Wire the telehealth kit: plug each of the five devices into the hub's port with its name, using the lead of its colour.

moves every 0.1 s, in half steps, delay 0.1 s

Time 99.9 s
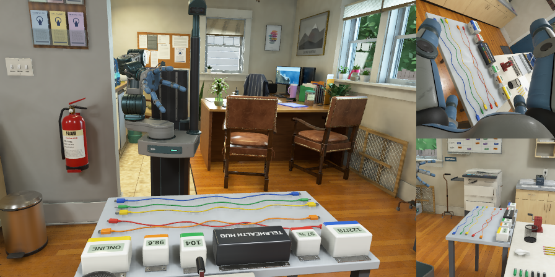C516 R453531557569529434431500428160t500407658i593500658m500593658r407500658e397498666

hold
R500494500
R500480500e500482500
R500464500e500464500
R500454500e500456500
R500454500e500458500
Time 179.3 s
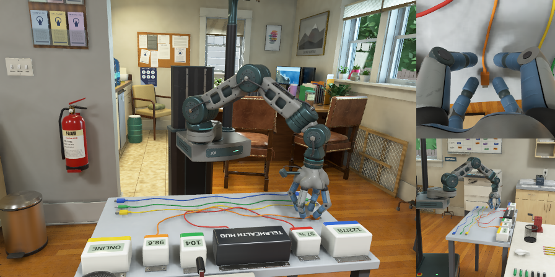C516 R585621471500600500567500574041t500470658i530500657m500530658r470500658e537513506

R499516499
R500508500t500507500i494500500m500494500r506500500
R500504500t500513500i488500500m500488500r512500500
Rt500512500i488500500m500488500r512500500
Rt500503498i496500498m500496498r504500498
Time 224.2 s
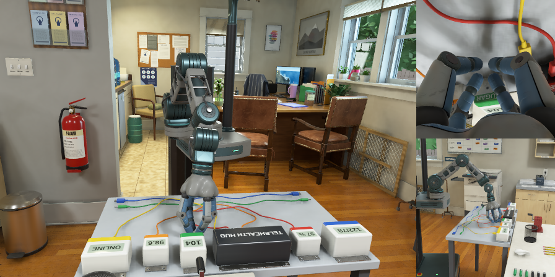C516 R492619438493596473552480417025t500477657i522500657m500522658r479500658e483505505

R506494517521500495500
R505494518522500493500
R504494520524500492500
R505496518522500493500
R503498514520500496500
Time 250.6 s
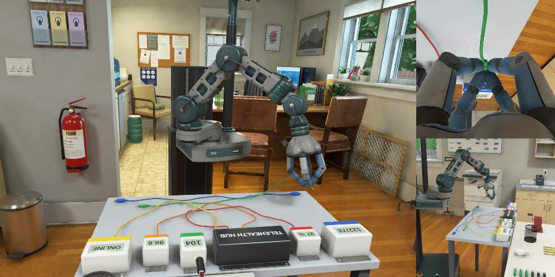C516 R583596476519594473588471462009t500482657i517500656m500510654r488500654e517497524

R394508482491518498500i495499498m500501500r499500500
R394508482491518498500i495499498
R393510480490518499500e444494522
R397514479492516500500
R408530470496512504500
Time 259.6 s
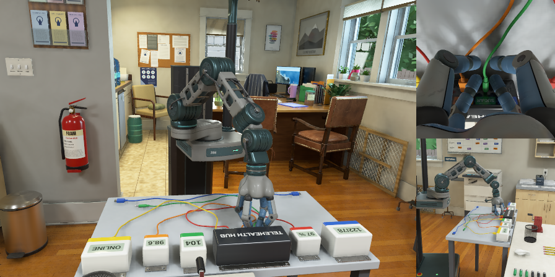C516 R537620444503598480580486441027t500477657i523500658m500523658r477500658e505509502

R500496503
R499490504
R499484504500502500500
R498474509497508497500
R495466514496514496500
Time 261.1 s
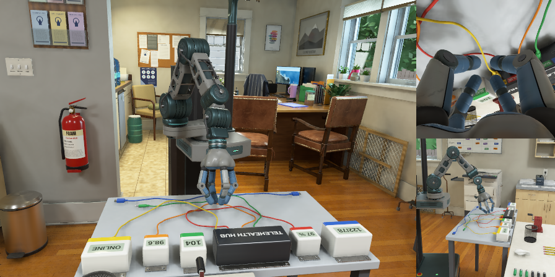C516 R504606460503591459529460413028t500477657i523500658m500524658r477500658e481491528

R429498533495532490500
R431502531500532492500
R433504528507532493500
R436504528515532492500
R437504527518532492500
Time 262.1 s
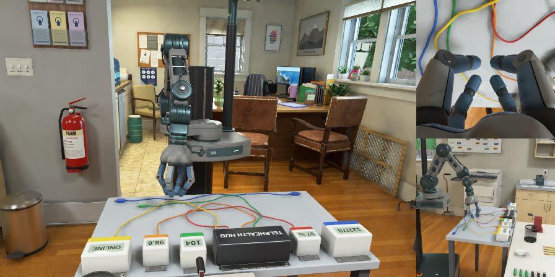C516 R470608476496597477472477407028t500477657i523500658m500524658r477500658e466488535

R439510528517530494500
R442512525517530494500
R446516524517528494500
R456518519515524495500
R472528513513520495500
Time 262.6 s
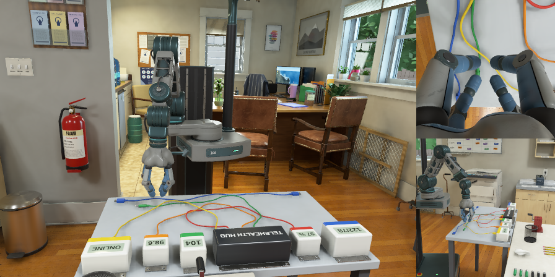C516 R454612483498600494447494415028t500477657i523500658m500524658r477500658e458491534

R486532503508518497500
R494522503506510500500
R499508501
R500500500500500500500
hold
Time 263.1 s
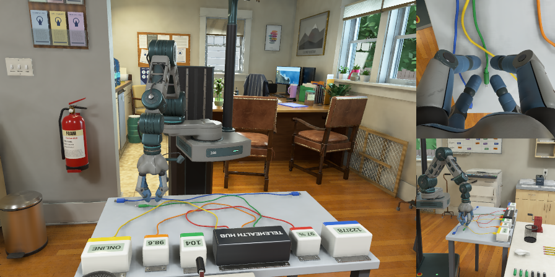C516 R452617484499600500439500421028t500477657i523500658m500524658r477500658e455494528

Rt500506500i495500500m500494500r506500500
R497502500499500513500t500510500m500489500
R496506499497498524500t500505500i495500500m500494500r506500500
R499508499496498531500t500505500i495500500m500494500r506500500
R496508499496498534500i495500500
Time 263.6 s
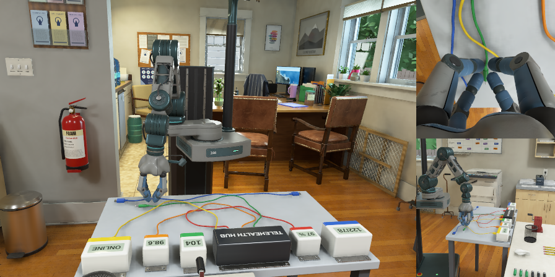C516 R451618484488599499439492421013t500484657i518500658m500516658r483500658e458494527

R494508500496498534500t500502499i497500498m500496498r503500498
R494508500496496534500t500505497i492500496m500492496r508500496
R494508497496496531500t500501500i498500500m500500499r501500500
R494510497497498524500t500499501m500502501e539524479
R496516499498500514500t500499501m500502501
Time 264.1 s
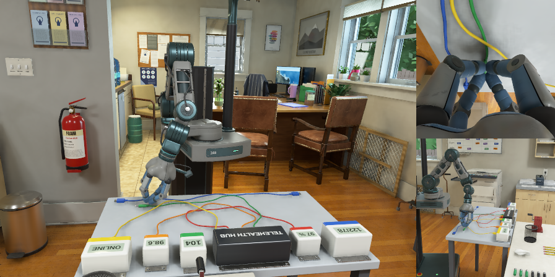C516 R448620483459591494447471420006t500487657i513500657m500513657r487500657e473498520

R496520502
R484514496
R469504496
R455500496500502500500
R449500494
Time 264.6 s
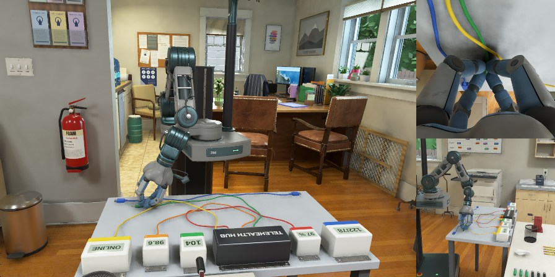C516 R443623483457590494448469421007t500487657i513500657m500513657r487500658e473500518

R443500491
R436500493
R435500491500500497500
R439500490500502494500
R442500493500502492500
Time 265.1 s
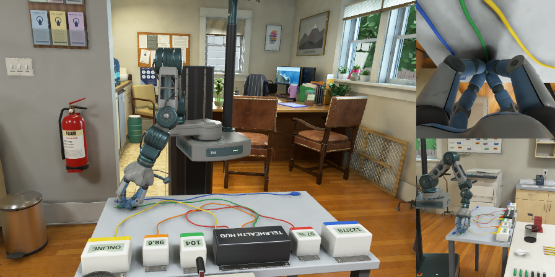C516 R427623480458591494446470421007t500487657i513500657m500513657r487500658e462502517

R444500492501500490500
R444500492502500489500
R446502494501500487500
R453500495500500489500
R460500496500500492500
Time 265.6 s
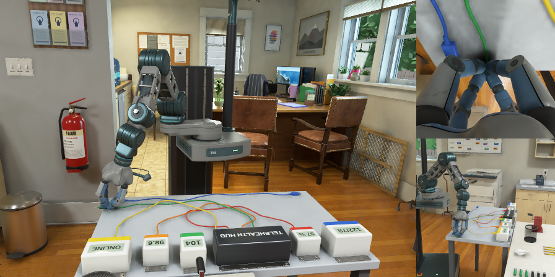C516 R412623478468595496443477421007t500487657i513500657m500513657r487500658e449503519

R470504494501500493500
R477506498501500493500e478510507
R482506499500500492500i500500501e478512509
R482508499500500492500t500493501i507500501m500506500r494500500
R490504496501500493500t500485500i515500500m500513500r487500500
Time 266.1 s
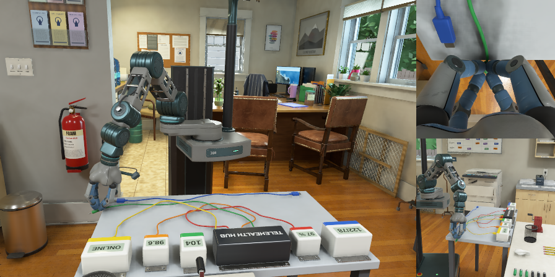C516 R405624478475597496442482421008t500487657i513500658m500514657r487500658e442505521

R499500499503500494500t500488500i513500500
R500498500501500490500t500490500i508500500
R500498500501498487500t500492501i507500501m500503500
R496500499501498487500t500493502i506500501
R493500499501500487500i505500501
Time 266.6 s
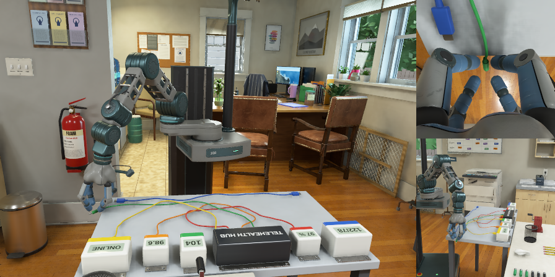C516 R403624477484599498441489420033t500474656i525500657m500526657r474500658e436507522

R492500500501500490500t500499501i498500500m500496499r504500499
R492500500501500493500t500504499i491500497m500492497r508500497
R494500497t500505498r508500497
Rt500501500i502500501m500503501r497500501
hold
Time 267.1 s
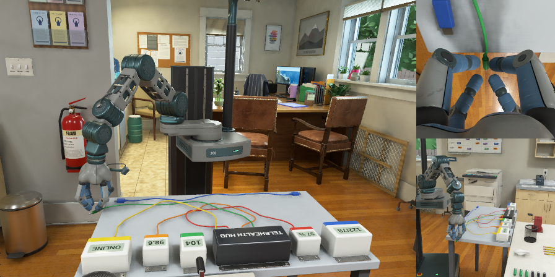C516 R402624477490599498440493420025t500476656i520500655m500520655r480500655e433508522

hold
hold
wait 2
R499504501500498503500
R499508501500496506500
R500510500499496507500
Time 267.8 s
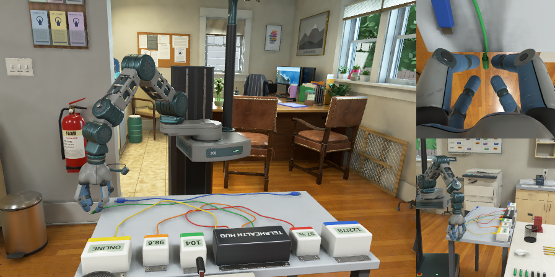C516 R402625477489599498441492420032t500474657i526500658m500525657r475500657e434508522

R501510499499496507500
R501510501499496507500
R503508500500496506500t500505500i495500500m500495500r505500500
R504506501500498503500t500510500
Rt500504500i496500500m500495500r505500500
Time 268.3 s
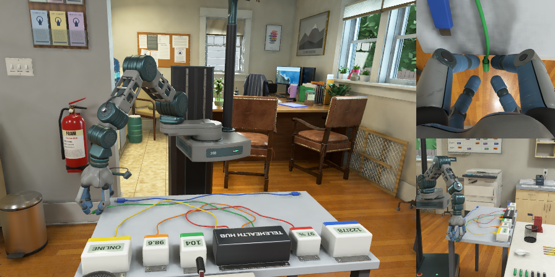C516 R402627477483599497444488418030t500476657i523500657m500525657r475500658e435509521

R504502501t500504500i496500500m500495500r505500500
Rt500499500i501500500m500495500r505500500
Rt500503499i498500499m500497498r503500498
Rt500507496i493500496m500493495r508500495
Rt500511494i487500493m500488492r513500492
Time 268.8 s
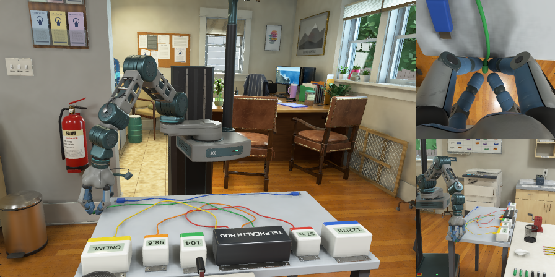C516 R402627477483599497444488418017t500480658i518500657m500517657r483500657e436509521

R500498500t500511495i486500493m500489494
R499486501t500506498i492500497m500497499r503500499
R499474501t500503499i496500499m500503502r497500502
R504466501
R513464501
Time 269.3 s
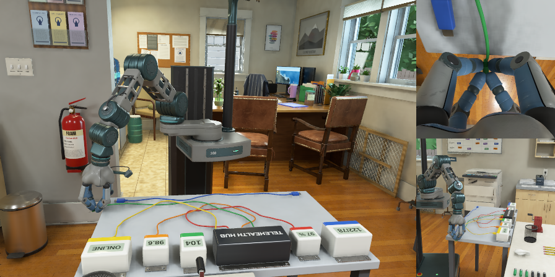C516 R402624477483599497445488418010t500483657i518500656m500512653r489500654e436507522

R517464502i494500497
R517468502
R510480501
hold
hold
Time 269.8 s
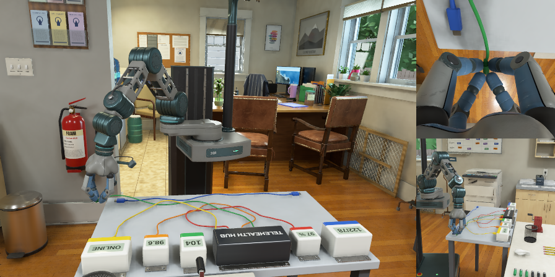C516 R406616478483598497445488418012t500483657i518500657m500513654r487500654e440501526

hold
R504494498500492500500
R511488497500484503500
R515482495500474503500
R521478492500466503500
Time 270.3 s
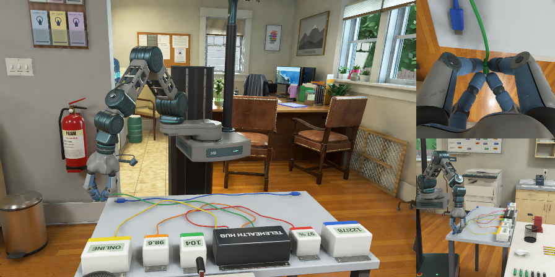C516 R407614477482598496452487413012t500483657i518500657m500513654r487500655e440500526

R522476493500464503500i493500497m500499499r501500499
R524474492500464506500t500505498i492500496m500497499r503500499
R522474493500462506500t500506497i490500495m500496498r504500498e514488523
R522474493500462503500t500507497i488500494m500495497r505500497
R522474493500464503500i487500494m500494497r506500497
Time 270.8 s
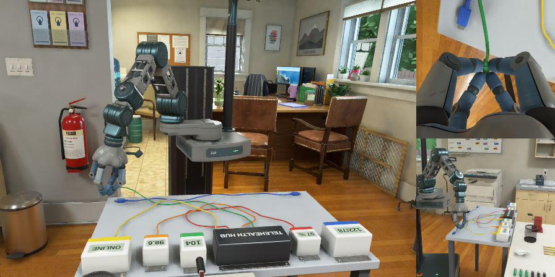C516 R413608475481598489485486402010t500483656i518500656m500512653r489500654e445496531

R525476490502464504500t500508496i486500493m500493496r507500496
R527478492502462504500
R527480495500462503500
R528480493499462504500
R528482493499464504500
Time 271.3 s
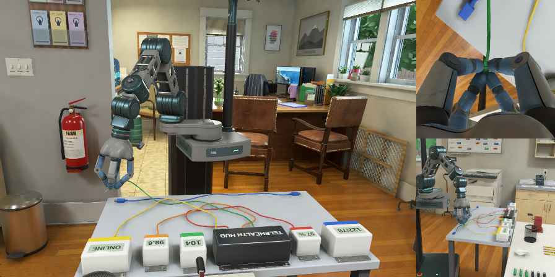C516 R420602473482597483520486403008t500483656i517500656m500511653r490500653e448492536

R531484493500464503500
R531486493500462503500
R531488493502462504500
R536488493499464504500
R562490492494468503500
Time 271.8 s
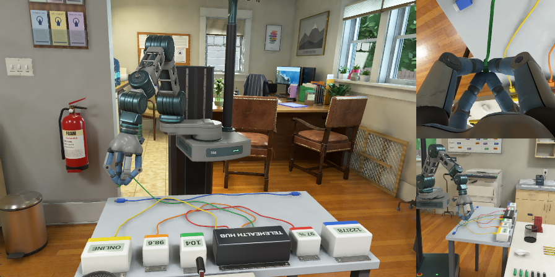C516 R430597471486596476556488418008t500483656i517500656m500511653r490500653e451489541

R587494488490474502500
R603502486489478503500t500505498i491500495m500499499r501500499
R607508487487478502500t500502500i495500498m500503502r497500502e534500507
R608510488489476500500t500502499r497500501
R607510490489478500500i494500497m500501500r499500500
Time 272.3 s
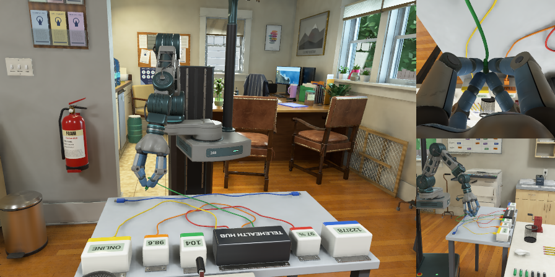C516 R454598468490593465572482433011t500482657i518500656m500513654r488500654e458487543

R607518481489480500500m500501500
R601528473491484498500
R582544461498490493500m500499500
R564556448502494491500
R543560447504496490500
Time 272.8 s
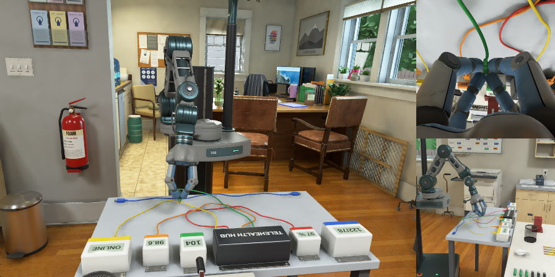C516 R479606460498591459580477445012t500482657i518500656m500513654r488500654e469490534

R528552452502498491500t500505498i492500496m500498499r502500499
R517538458503500494500t500506497i490500495m500496498r504500498
R512530460503500494500t500507497i489500495m500495497r505500498
R507522460t500508496i487500494m500494497r506500497
R506516464501498496500t500506497i489500495m500496498r504500498
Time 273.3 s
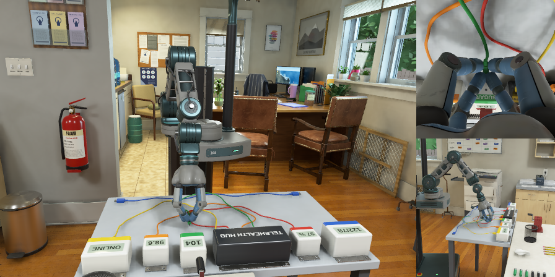C516 R486617448504592461579474445009t500483656i518500656m500511653r489500653e473500517

R503508479t500505498i491500496m500498499r501500499
Rt500502499i495500497m500502501r497500501
hold
Ri495500498
R500500497497500500500
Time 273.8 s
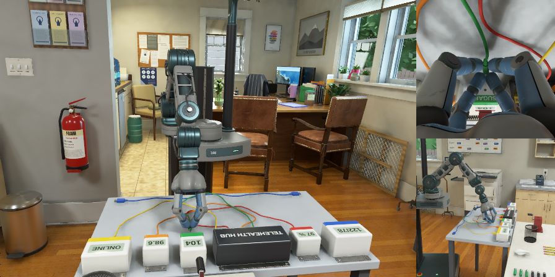C516 R487619444505592462579473445012t500482657i518500656m500513654r487500654e473503513

R501498484489502498500
R503496473480502498500e500514506
R503496467480502498500
R504496466480502498500i493500497m500499500r501500500
R503498467i494500497m500501500
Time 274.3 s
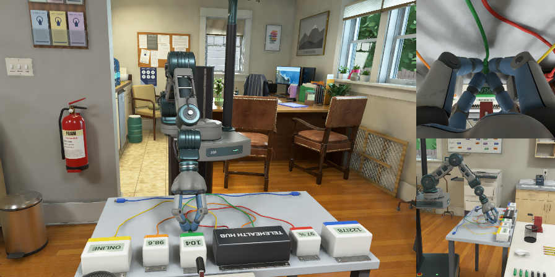C516 R488618437506586449578464449012t500482657i518500656m500513654r487500654e473505513

R503498473i493500497m500499500
R502498480i494500497m500501500
R502500489
R502500491
R501500493
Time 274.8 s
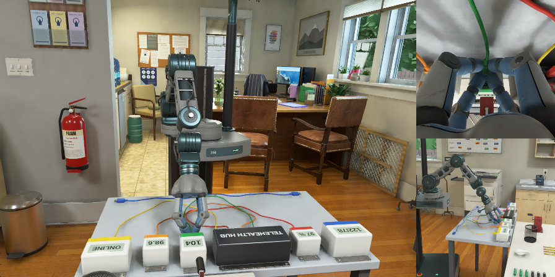C516 R488618432506585447578463449012t500482657i518500656m500514654r488500654e474507511

R501500493
R500500494
R500500494
Rt500504499i493500497m500498500
Rt500505498i491500496m500497499r502500499
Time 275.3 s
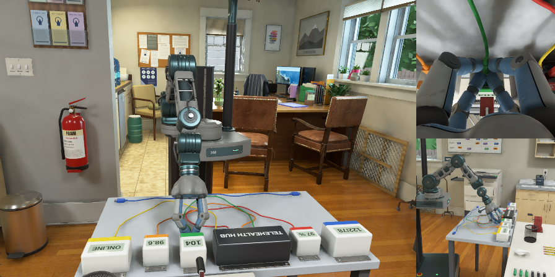C516 R488618431506585448578463449013t500482657i518500656m500514654r488500654e474507510

Rt500506497i490500495m500495498r504500498
Rt500507497i488500494m500495497r505500497
R501498493t500506497r504500498
R502498489i490500495m500497498r503500499
R502498486t500505498i491500496m500498499r502500500
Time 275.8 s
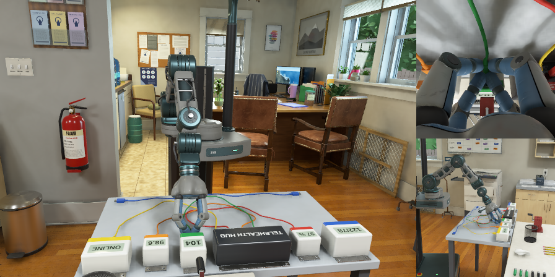C516 R488618431506585448578463449009t500483656i518500656m500511653r489500653e474507510

R502498486m500499499r501500499
R502498489t500504498i492500496r501500499
R501500490t500503499i494500498m500499500r501500500
Rt500501499i498500499r501500500
Rt500499500i501500500m500501500r499500500
Rt500497500i503500500m500504500r497500500
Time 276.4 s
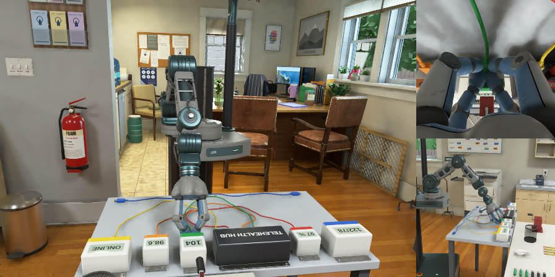C516 R489618429506585448578463449010t500482657i518500656m500511653r489500654e474508509

Ri503500500
Rm500504501
R500498494t500499500m500504502r496500502
Rm500505503
R500498497i499500500m500506503r495500502
R500498500m500507503
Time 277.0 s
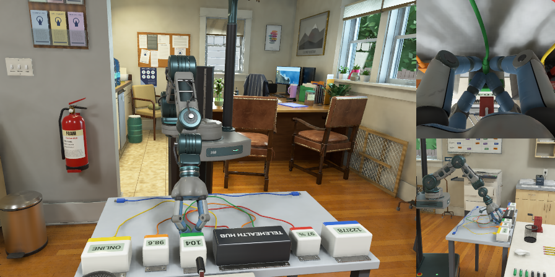C516 R489618429506585448578463449014t500479657i522500656m500512652r488500652e474508509

R500498506500500500500m500507503r495500502
R499496518510498501500m500507503r495500502
R496496531521498503500r498500502
R496502531527498503500m500501501r498500501
R497506524530500503500t500499500i502500500m500502501r497500501
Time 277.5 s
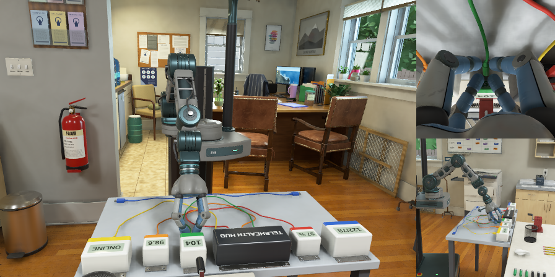C516 R488618433506589454579468447021t500479657i521500656m500519655r483500655e474506510

R498510517530500503500t500498501i502500501m500503502r495500502
R499508513527500503500t500503501i498500501m500500502r500500502
R499506507521500503500r501500502
R501502501513500504500t500505500i496500501m500497501r503500501
R501502499t500505500i496500500m500496500r504500500
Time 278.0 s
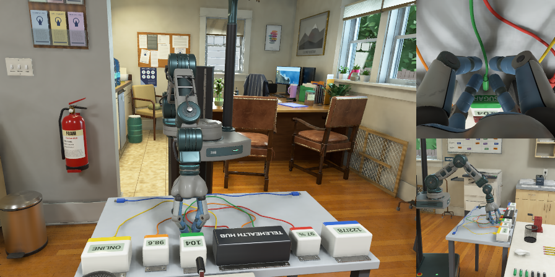C516 R487620438503597477579483442021t500480658i520500657m500520657r481500657e475507505

R500500497t500502499i498500499m500498499r502500499
R498498496t500504498i493500497m500493497r507500497
R500498494t500506497i490500496m500491496r510500496
R502500491i491500496r509500496
R502500486
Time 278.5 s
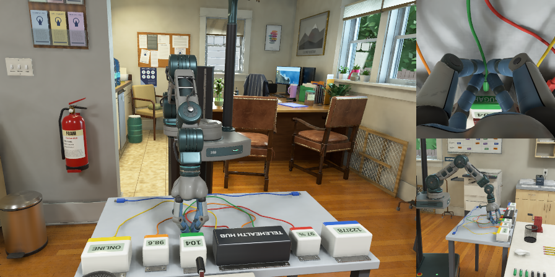C516 R487620438502598479580486441009t500487656i515500656m500515656r485500657e475508503

R503498481m500493497
R505496477499500499500
R503496473
R503498470
R505500474
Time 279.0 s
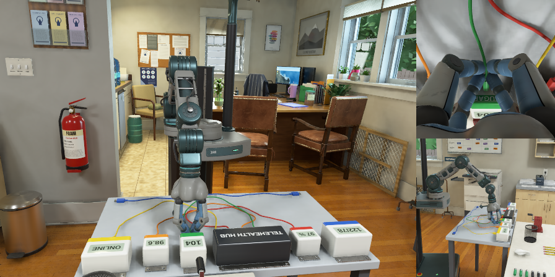C516 R488620436502598480580486441008t500487656i515500656m500514656r486500656e476509502

R503498473
R503498473
hold
R502498483
R500498494
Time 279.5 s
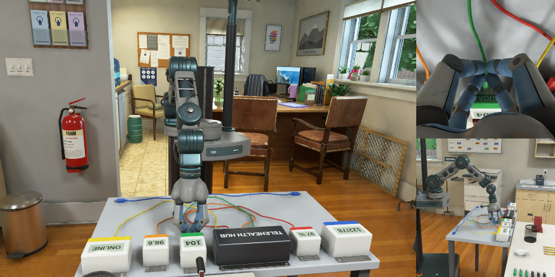C516 R488620435502598481580487441007t500487656i515500656m500514656r486500656e476509501

R500498503
R499498507
R499500507
hold
hold
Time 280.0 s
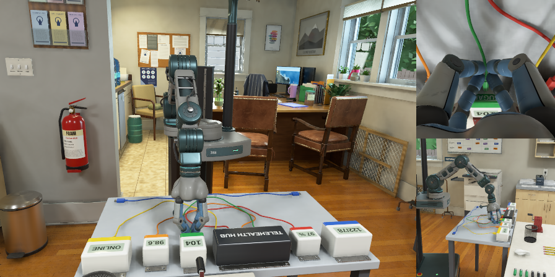C516 R488620436503598479580485441008t500488655i514500656m500515656r485500656e476508503

R500500500t500501499i495500497m500495497r506500497
R500500500500500500500t500496501i501500499m500500499r501500499
Rt500491502i507500501m500506501r494500501
Rt500490502i508500501m500508501r492500501
R500498503t500493501i508500502m500508501r492500501
Ri504500501m500504501r496500500
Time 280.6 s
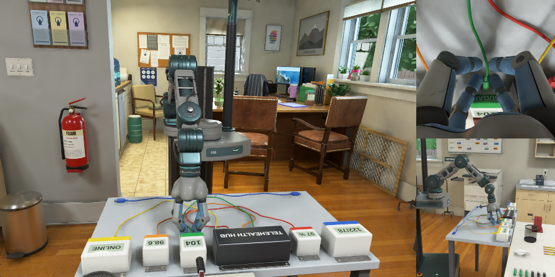C516 R488620436503598479580485441023t500479657i521500657m500521657r479500657e475508503

R500498503
R500498503
R499492504
R499484507t500494500i506500500m500506500r494500500
R502470513496494502500t500493500i507500500r493500500e496482528
